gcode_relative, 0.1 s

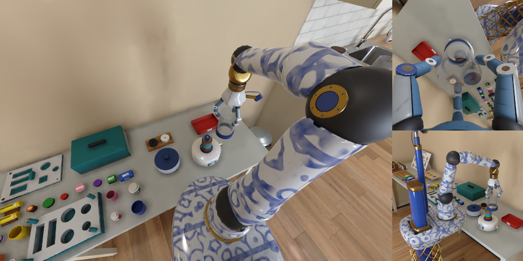R 400 -135 348, 1 1 -100, -55 83 0, 74, tips 0 -44 146, 40 23 147, -38 22 146. Base. Head -17 53. Camera 11 130 829, 58 -17 -80, -29 -96 0

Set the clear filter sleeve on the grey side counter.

G91 G1 X-3.6 Y-14.6 Z-11.0 A-0.3 B0.1 C-11.1 S59.0
